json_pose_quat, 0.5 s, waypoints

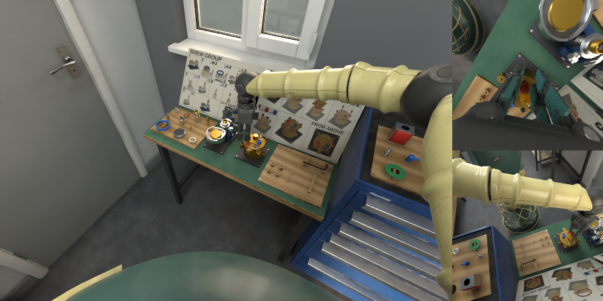R 731 274 853, 0 0 -100, 93 36 0, 23. Camera 121 36 1472, 59 31 -74, 46 -89 0
{"arm": {"position": [0.731, 0.274, 0.853], "rotation": [0.000, 0.566, 0.824, 0.002], "gripper": 0.023}}

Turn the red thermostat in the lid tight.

{"arm": {"position": [0.718, 0.258, 0.853], "rotation": [0.003, 0.092, 0.996, 0.000]}}
